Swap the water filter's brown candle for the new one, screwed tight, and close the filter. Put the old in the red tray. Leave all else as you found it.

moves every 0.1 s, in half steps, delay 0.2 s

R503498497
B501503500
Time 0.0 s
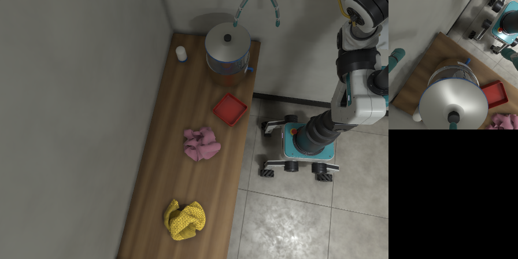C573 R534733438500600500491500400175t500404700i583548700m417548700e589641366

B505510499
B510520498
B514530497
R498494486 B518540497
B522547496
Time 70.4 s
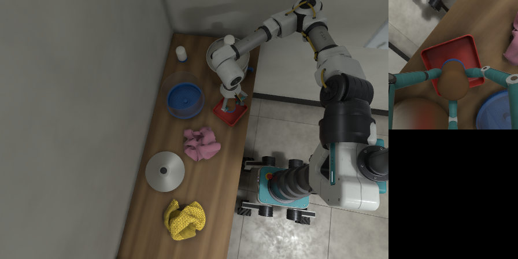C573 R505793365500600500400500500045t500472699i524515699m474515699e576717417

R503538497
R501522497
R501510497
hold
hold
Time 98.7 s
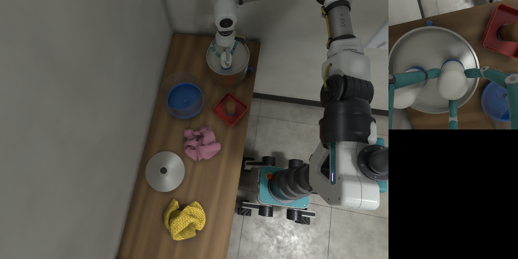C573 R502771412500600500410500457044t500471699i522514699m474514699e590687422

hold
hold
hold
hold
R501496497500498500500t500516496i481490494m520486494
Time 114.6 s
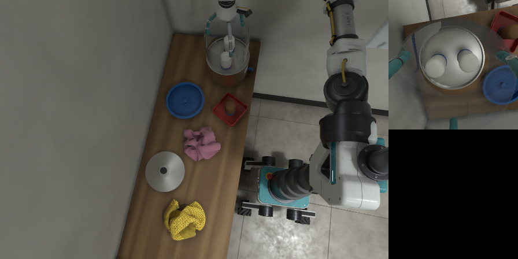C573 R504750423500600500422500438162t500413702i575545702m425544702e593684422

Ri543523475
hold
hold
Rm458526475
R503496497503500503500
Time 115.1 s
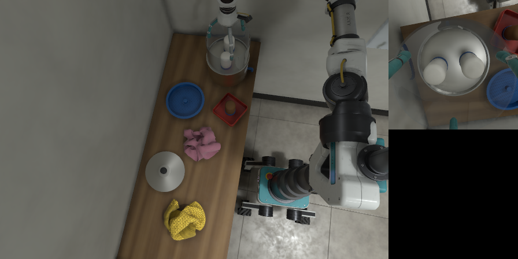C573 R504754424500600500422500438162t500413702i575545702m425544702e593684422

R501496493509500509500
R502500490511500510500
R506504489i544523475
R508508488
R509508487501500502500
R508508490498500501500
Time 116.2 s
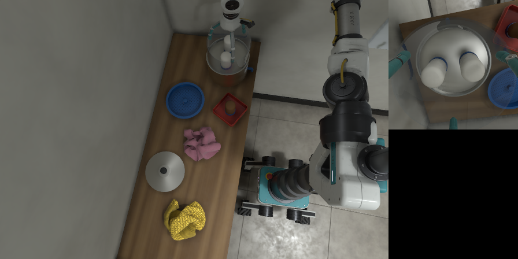C573 R505758423497600503422500438162t500412702i576544702m425544702e595683421

hold
R501498497500500500500
hold
hold
R501496497t500484493i524512488m477514488
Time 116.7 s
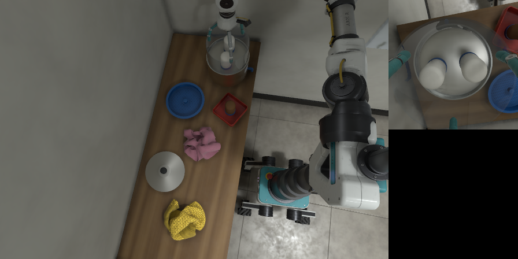C573 R504760423500600500422500438162t500412702i576544702m425544702e593685422

R501496497498502501500t500498496i505502495m495503495
Rt500504497i497498497m502498497
R501492497500504500500t500508499i493496499m506496499
R501474497501502502500t500512500i489494500m510494500
R497456495501496502500t500513500i489494500m511494500
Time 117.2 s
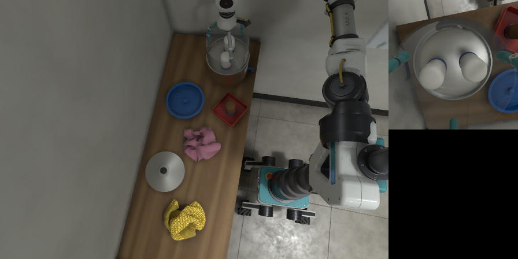C573 R504760423500600500421500439155t500416699i573542699m428542699e593685422

R477438478500484500500t500512500i489494500m510494500
R451434456500468500500t500512500i489494500m510494500
R421450433500454500500t500512500i489494500m511494500
R401472418500444500500t500512500i489494500m510494500
R390488409502440499500t500512500i489494500m510494500
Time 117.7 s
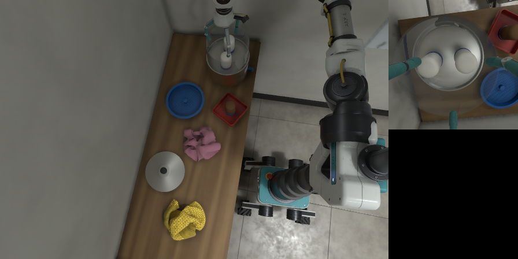C573 R497750418499600500430499429114t500437699i555532699m445532699e586687422

R386496405502438499500t500512500i489494500m510494500
R385504403500436500500t500512500i489494500m510494500
R389516406501434502500t500512500i490494500m510494500e377530466
R399544414501432502500t500512500i490494500m510494500
R413574426501432502500t500512500i490494500m510494500
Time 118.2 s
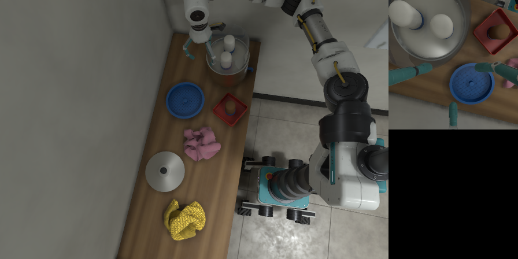C573 R474750401500600499467500406076t500457699i538522699m460523699e559696418

R428602439501434502500t500512500i490494500m510494500
R438618447501436502500t500510500i490494500m510494500
R445626453501436502500t500505500i496497500m504498500
R446628454501436502500t500503500i497498500m504498500
R449626455501438502500t500507498i492495498m508495498
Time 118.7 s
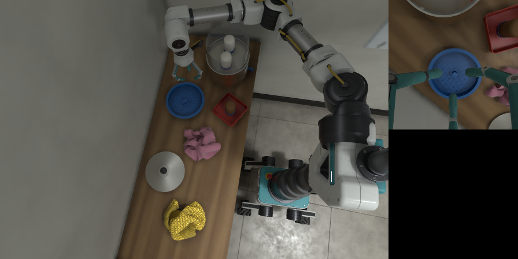C573 R458770388500600500512500401042t500474699i523514699m475514700e544704411

R451620456501440502500t500519494i477487492m524486492
R461598463501450502500t500501500i498499500m502499500
R471574471501462502500t500492503i508504503m494504503
R483544482t500488504i514508505
Rm495503501
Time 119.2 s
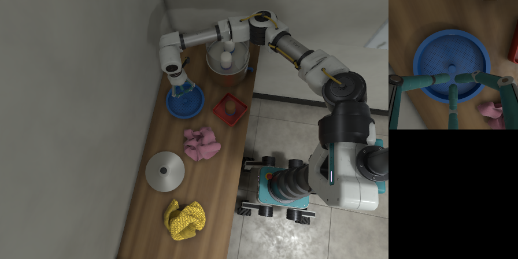C573 R448793381501600500549500413027t500479699i516509698m483510698e534713404

R498506496501496502500
hold
hold
hold
R503512497
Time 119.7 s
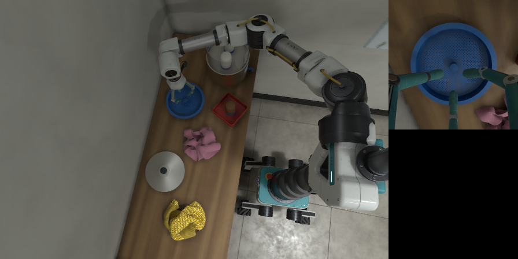C573 R447796380500600500553500415038t500475700i522512700m478513699e533714402

R503530497
R504554498
R504570498
R504576498
R504574498
R504560498
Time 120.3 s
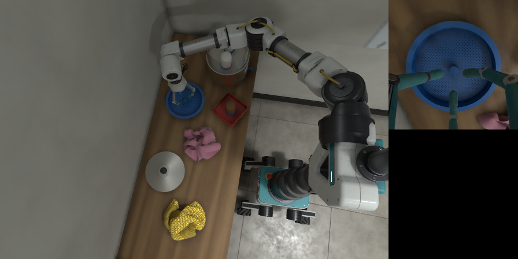C573 R447805380500600500553500415038t500475700i522512700m478513699e533719401

R503546497
R504526498
R502512499
hold
hold
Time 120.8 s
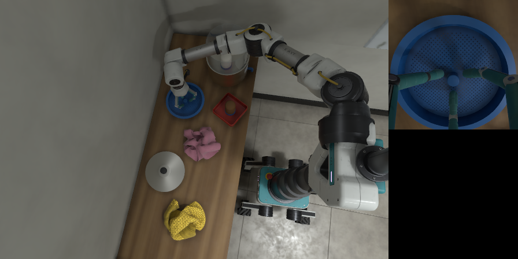C573 R447815380500600500553500415038t500475700i522512700m478513699e533722399

hold
Rt500504500i497499500m502499500
Rt500506500i495497500m504498500
Rt500506500
Rt500506500i495497500m504498500
Rt500506500i495497500m504498500
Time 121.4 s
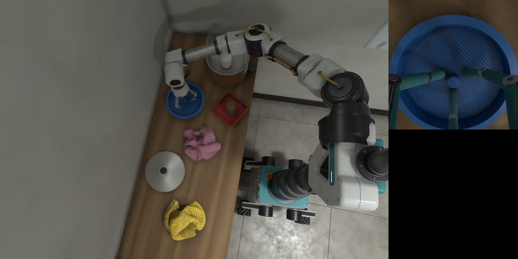C573 R447816380500600500553500415030t500480700i518511700m481511699e533722399

Rt500506500m504497500
Rt500506500i495497500m504497500
Rt500500499i500500499m504497500
Rt500506498i494496498m505497498
Rt500514495i484490493m515491494
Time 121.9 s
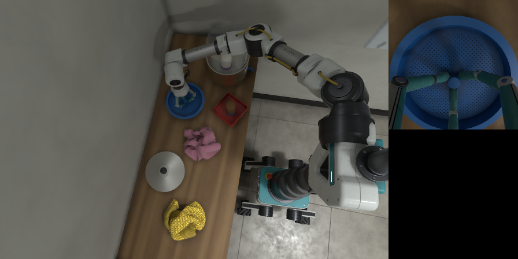C573 R447816380500600500553500415018t500486700i514508700m486508700e533722399

Rt500517494i480488492m517490492
hold
R503492497t500514495m517489493
R503476497
R504454498
R508420503500504500500
R512392508500508500500
R518372511500512500500t500516494i479487491m520488491
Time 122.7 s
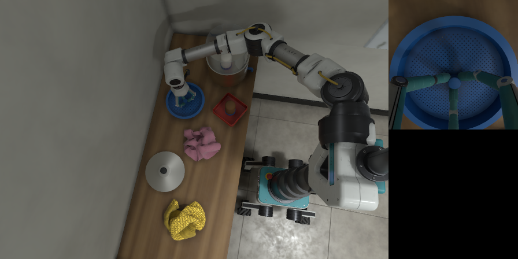C573 R448812380500600500553500415016t500488699i513508699m487508699e534720400

R527362516500514500500t500518493i476486489m523486490
R530358517500516500500t500520492i474485487m525485488
R532356521499518498500i474484488
R531356519499518498500
R532356521499518498500t500519493
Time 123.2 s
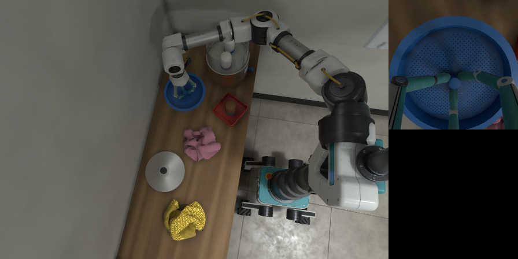C573 R452787383499600500545501411015t500488699i513508699m487508699e539710407

R534358522500518500500
R540362526500518500500
R555376539499520498500
R573396553499520498500
R593426568499520498500
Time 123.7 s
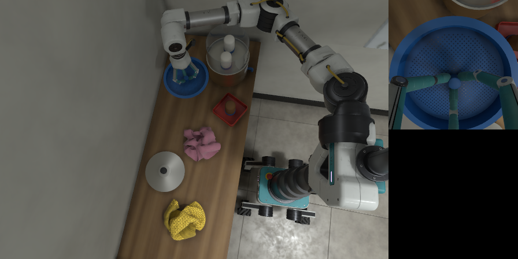C573 R458759388499600500533500406015t500488699i513508699m487508699e545700412

R606454577500520500500
R613476583500518500500
R614488586499518498500
R614490586499518498500
R615492584499518498500
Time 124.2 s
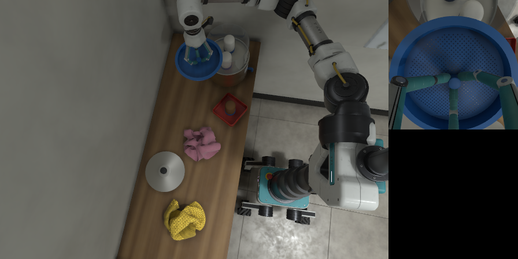C573 R477747403499600500520500402015t500488699i513508699m487508699e566694420

R613494583502518499500
R605496575502516499500
R581510557500512500500
R552520536i474485488
R525520517499504498500
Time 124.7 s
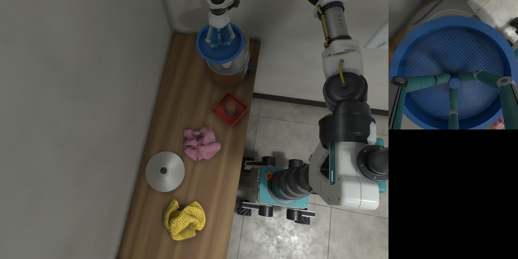C573 R499747420499600500508500400015t500488699i513508699m487508699e590686422

hold
hold
R503500497
hold
hold
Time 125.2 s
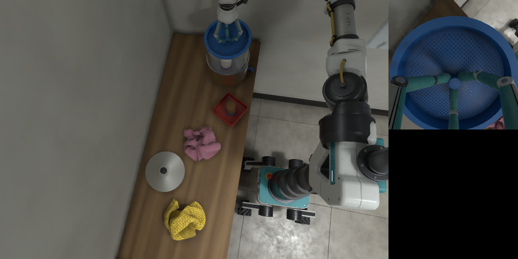C573 R504750424500600500506500400015t500488699i513508699m487508699e593684422

hold
hold
R500496496501500502500
hold
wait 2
R500500504506500504500
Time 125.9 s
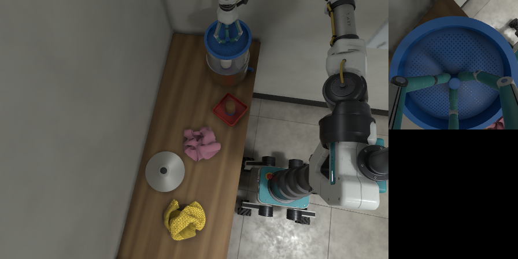C573 R504750423500600500506500400015t500488699i513508699m487508699e593684422

R497504508510500507500
R501508506510500507500
R504510498
R507510492
R509508487
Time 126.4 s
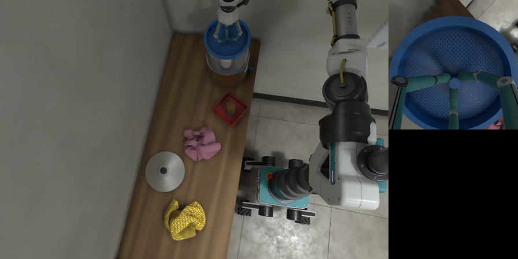C573 R503752425497600504506504400015t500488699i513508699m487508699e595683421

R508508490497500499500t500518494i473485488m526485488
R504508494494500496500
R500518500492500493500
R496528502492500493500
R496530502493500494500
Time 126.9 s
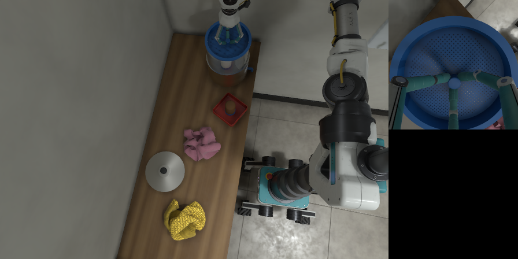C573 R504754424498600502506502400015t500488699i512508699m487508699e595684421

R498524501
hold
hold
hold
hold
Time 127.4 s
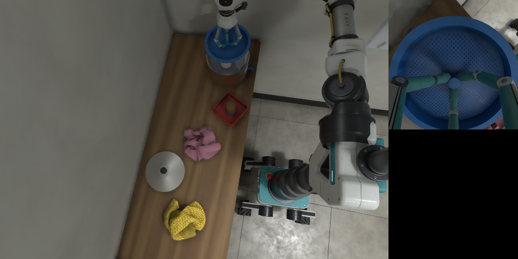C573 R504759424501600499506499400015t500488699i512508699m487508699e593685422

R503498497t500509497i486492495m514492495
R503498497500502500500t500501500i500500501m500500501
R503498497500504500500t500499500i501500500m499500500
R503494497t500499500i501501500m499501500
R503478497t500498499i501501499m499501499
R500454496500498500500t500498500i502501500m498501500
R498424492501492502500t500490500i507504500m493504500
R493408481501484502500t500487500i510505500m490506500
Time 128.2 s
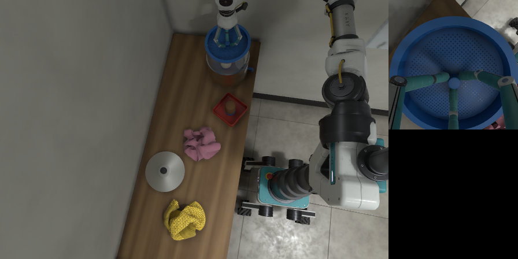C573 R504758424501600499504499400021t500485699i515509699m484510699e593685422

R478424446501466506500t500489500m492504500
R459454411499448512500m497501500
R447480384500434513500
R439492372500430515500
R437496368501428517500e448520502
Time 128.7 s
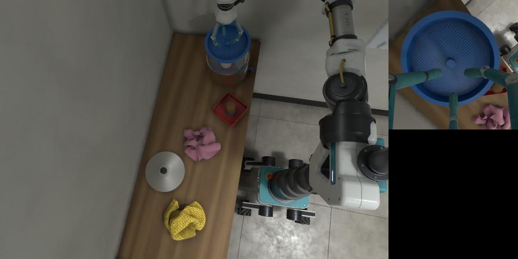C573 R499745416497600499524500403044t500472699i525514699m475514699e588686422

R436500366503426516500e440520499
R439506367504426518500e438518495
R439516367506426517500
R441528371507428519500
R442540373509428520500
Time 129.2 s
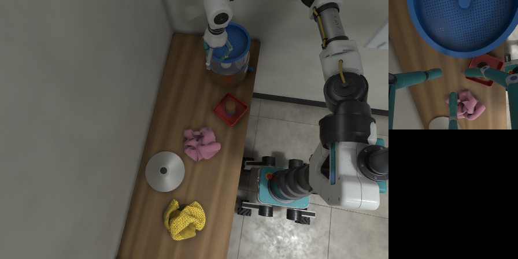C573 R485745390487599497568507427044t500472699i525514699m475514699e575691421

R442548375509428520500
R443552376512428521500
R444554378514428520500
R444556378516430521500
R444558378516430521500e426538468
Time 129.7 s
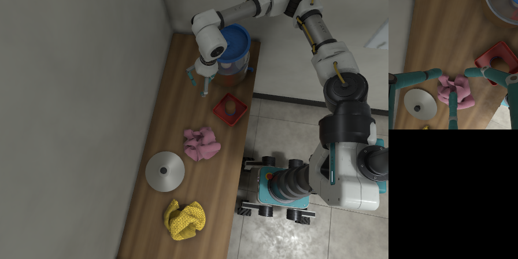C573 R472754365476597494593521470044t500472699i525514699m475514699e559698418

R443558376516430521500
R444556378519430522500
R444556378521432521500
R444556378523432522500
R444556378523434522500
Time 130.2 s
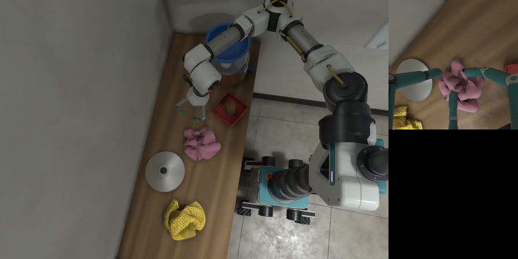C573 R459766341466594492592534521044t500472699i525514699m475514699e542707410

R444556378524434524500
R444556378526434523500
R444558378529434524500e426528430
R442556379529436524500e428524425
R444554383529438524500e432520423
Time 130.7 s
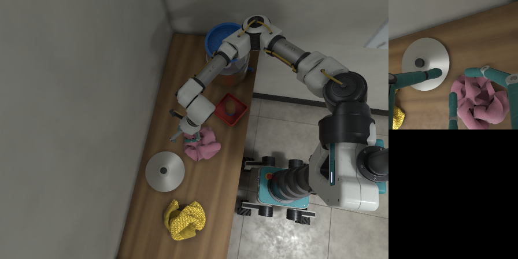C573 R446778317457590490566539565044t500472699i525514699m475514699e525715396

R449552389529442524500
R459544406524452520500
R469532428520464515500
R481518458513478509500
hold
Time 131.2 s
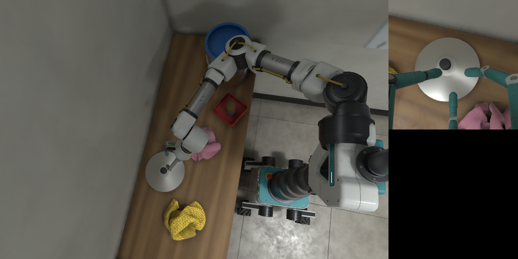C573 R435788295449585488529530591044t500472699i525514699m475514699e512718381

hold
hold
hold
hold
R503498497
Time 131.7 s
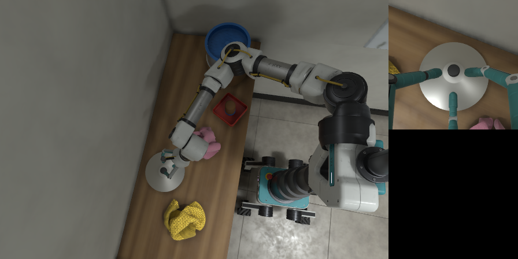C573 R433790291447584488521527594044t500472699i525514699m475514699e511719379

hold
hold
R503498497
hold
R504498498
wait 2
R497514497
R488534497
R478558495
R471572494
R465576492500502500500
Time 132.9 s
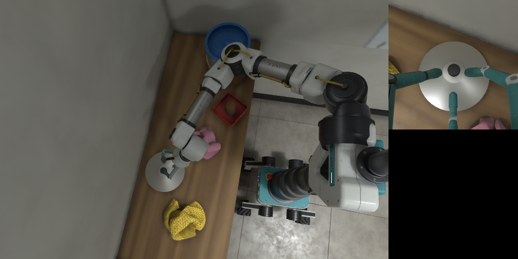C573 R432793291447584488522527594044t500472699i525514699m475514699e511721378

R463570491
R467558491
R474544492
hold
R494512496
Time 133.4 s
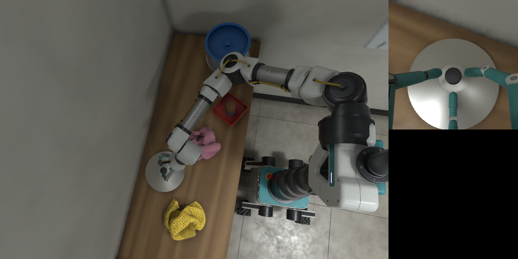C573 R425808290447584489523527594044t500472699i525514699m475514699e510727371

hold
hold
Rm498502501
hold
Rt500505500i496498500m503499501
hold
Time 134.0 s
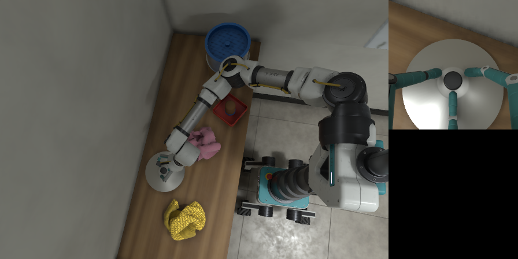C573 R423810290447584488522527594043t500472699i525514699m477513699e510727370

Ri496498500m503498500
Rt500505500i496498500m504498500
Ri496498500m504498500
Rt500504500i496498500
Rt500499500i496498500m504498500
